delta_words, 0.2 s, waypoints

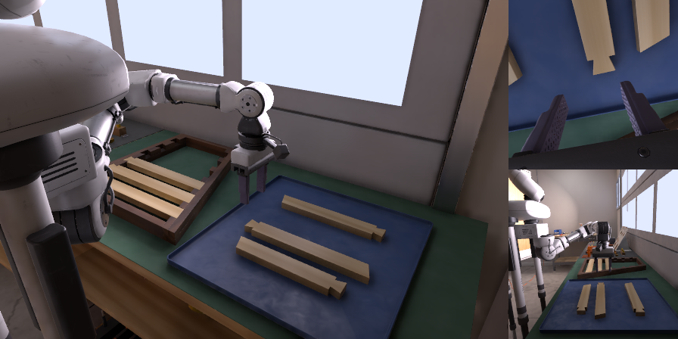R 4 426 744, 0 100 0, -56 0 -83, 58. Base. Camera 525, 1 44 90, 100 -2 0

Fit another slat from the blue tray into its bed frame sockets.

R right 47 down 6 near 40 tipaway 0
